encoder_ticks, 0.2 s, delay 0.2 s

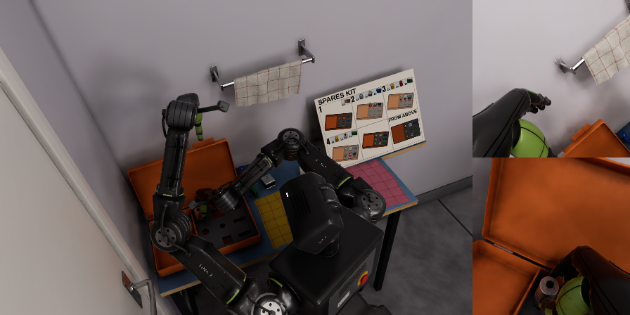R joints 105 6 -98 98 53 -84 125, 520 93 68, 26 30 -92, 92 -37 14, 15, tips 14 26 124, 15 66 125, 6 45 63, -10 43 56, -22 41 51. L joints 125 13 -51 63 80 -93 22, 481 16 470, 28 -20 -94, -77 54 -34, 96, tips 15 12 123, 21 -106 124, 4 -106 125, -13 -107 122, -28 -104 102. Torso joints 230. Base. Camera -311 444 1152, 60 -40 -69, -67 -73 -15
3239,2113,930,3164,2656,1096,3474,15,14,26,124,15,66,125,6,45,63,-10,43,56,-22,41,51,3474,2201,1467,2766,2961,990,2299,96,15,12,123,21,-106,124,4,-106,125,-13,-107,122,-28,-104,102,230,0,0,2048

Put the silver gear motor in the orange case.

3237,2117,929,3168,2653,1096,3476,0,17,49,117,19,45,117,6,45,63,-10,44,55,-21,41,51,3474,2201,1467,2766,2961,990,2299,96,15,12,123,21,-106,124,4,-106,125,-13,-107,122,-28,-104,102,230,0,0,2048
